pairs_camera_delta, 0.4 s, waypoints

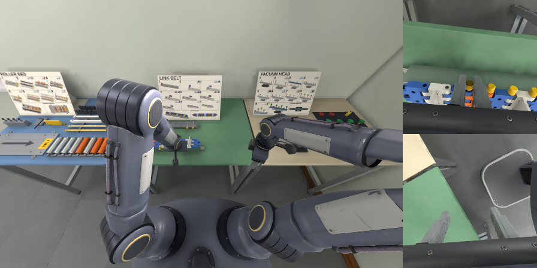R 232 110 604, 0 60 80, -37 74 -56, 67. L -128 92 778, -1 30 95, -100 2 -2, 12. Base. Head 0 53. Camera 740, 0 -60 -80

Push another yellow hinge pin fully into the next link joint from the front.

R: position x=+0 y=+0 z=+0 | L: position x=+0 y=-6 z=+5 grip=-12 | base forward=+0 left=+0 turn_left=+0.0 | head pan=+0.2 tilt=-0.1
